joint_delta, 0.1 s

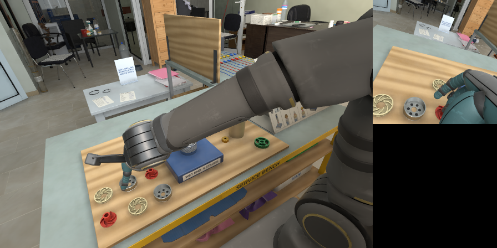R joints -10 -2 41 123 -51 38 120, 384 280 913, 17 38 -91, 91 -42 0, 44, tips 13 1 105, 12 77 105, 6 37 62. Torso joints 429. Base. Camera 7 295 1273, 74 -37 -56, -49 -87 -7

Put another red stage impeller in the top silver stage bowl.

R385656506448332620734499t500501500i500500500m500500500 B500500500
